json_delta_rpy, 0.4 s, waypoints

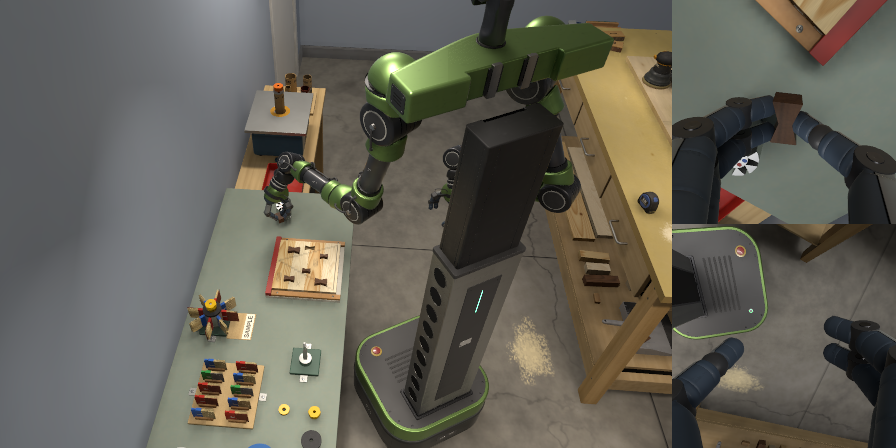R 198 -95 143, 19 19 -96, 98 -3 19, 62, tips 0 -41 146, 12 38 146, -12 38 146. L 479 410 90, 1 -4 -100, -10 99 -4, 10, tips 0 13 145, 12 -14 146, -12 -14 146. Base. Camera -903 843 1575, 62 -30 -73, -42 -91 1

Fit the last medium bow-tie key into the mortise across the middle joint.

{"right": {"position": {"x": 0.4, "y": 0.1, "z": -0.1}, "rotation": {"roll": -0.1, "pitch": 0.0, "yaw": 0.0}, "thumb": {"thumb_x": 0.0, "thumb_y": 0.6, "thumb_z": -0.8}, "middle": {"middle_x": 0.0, "middle_y": 0.5, "middle_z": 0.0}}, "left": {"position": {"x": -120.7, "y": -49.4, "z": -4.0}, "rotation": {"roll": -0.1, "pitch": 0.6, "yaw": 45.4}, "grip": 0.00, "thumb": {"thumb_x": 0.0, "thumb_y": -8.6, "thumb_z": -3.2}, "index": {"index_x": 0.0, "index_y": 7.1, "index_z": -2.4}, "middle": {"middle_x": 0.0, "middle_y": 7.0, "middle_z": -2.5}}}
